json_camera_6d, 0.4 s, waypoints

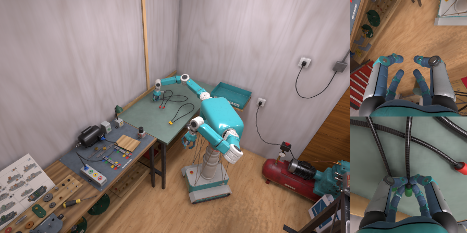R -213 -189 2254, -16 76 63, -53 47 -71, 14, tips 0 -10 121, 11 0 121, 0 17 124, -18 0 123. L 83 204 1411, -27 77 58, 49 -41 77, 34, tips 0 23 123, 24 0 123, 0 -24 123, -24 0 123. Base. Camera 2226, 4 -76 -65
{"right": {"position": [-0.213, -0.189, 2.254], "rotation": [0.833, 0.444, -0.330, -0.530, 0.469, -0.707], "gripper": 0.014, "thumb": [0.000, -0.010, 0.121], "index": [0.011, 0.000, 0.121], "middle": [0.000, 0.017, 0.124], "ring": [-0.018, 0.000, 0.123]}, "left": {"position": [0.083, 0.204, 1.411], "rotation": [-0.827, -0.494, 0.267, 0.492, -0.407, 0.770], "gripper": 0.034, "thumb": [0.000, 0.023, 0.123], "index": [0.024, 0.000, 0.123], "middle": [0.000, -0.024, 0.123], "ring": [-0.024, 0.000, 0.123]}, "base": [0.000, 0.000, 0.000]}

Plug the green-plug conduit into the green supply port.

{"right": {"position": [-0.173, -0.272, 2.213], "rotation": [0.561, 0.738, -0.376, -0.745, 0.252, -0.617], "gripper": 0.000, "thumb": [0.000, 0.010, 0.107], "index": [-0.018, 0.000, 0.099], "middle": [0.000, -0.020, 0.097], "ring": [0.018, 0.000, 0.097]}, "left": {"position": [0.084, 0.204, 1.411], "rotation": [-0.827, -0.495, 0.267, 0.491, -0.407, 0.770], "gripper": 0.033, "thumb": [0.000, 0.023, 0.123], "index": [0.023, 0.000, 0.123], "middle": [0.000, -0.023, 0.123], "ring": [-0.023, 0.000, 0.123]}, "base": [0.000, 0.000, 0.000]}
